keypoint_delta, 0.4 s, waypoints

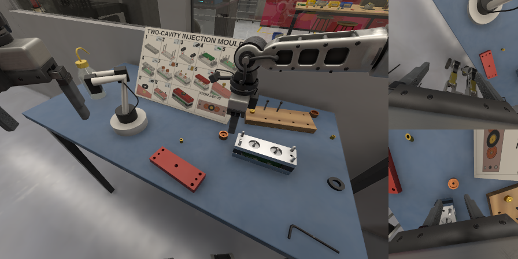R 126 332 354, 0 100 -1, 36 0 93, 52. L -269 183 212, 0 100 0, 97 0 26, 110. Base. Camera 1254, 0 71 70, 100 0 0

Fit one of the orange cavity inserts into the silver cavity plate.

R479526514494499503506499498 L500500500 B500500500
